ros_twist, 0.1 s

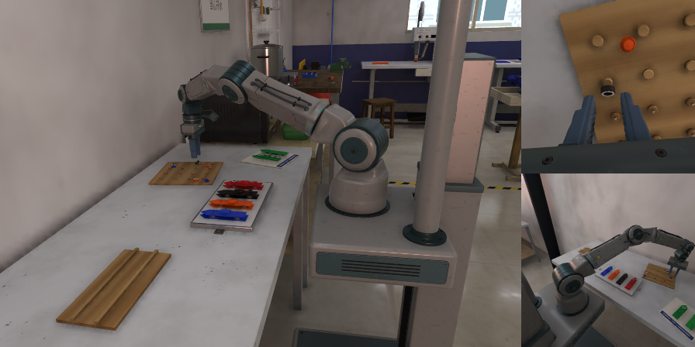R 636 -379 53, 0 0 -100, 3 100 0, 26. Base. Camera 127 945 499, 18 -92 -36, -98 -18 -3

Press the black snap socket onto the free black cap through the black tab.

twist: {linear: {x: 0.002, y: -0.003, z: -0.074}, angular: {x: 0.00, y: 0.00, z: 0.00}}
gripper: {position: 0.026}
cmd_vel: {linear: {x: 0.000, y: 0.000}, angular: {z: 0.00}}
